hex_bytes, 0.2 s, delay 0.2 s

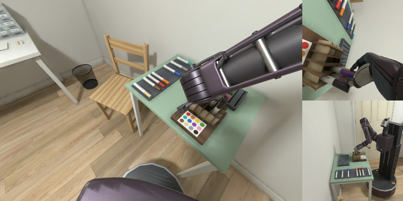R 227 274 241, 77 63 -5, 4 2 100, 11, tips 13 23 105, 13 56 105, 5 36 61, -8 35 54, -19 34 48. Base. Camera 410, 0 79 61, 100 0 0

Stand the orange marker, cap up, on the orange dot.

7CF8617118128D6878DE8800800800800800800800800800800800800800800800800800800
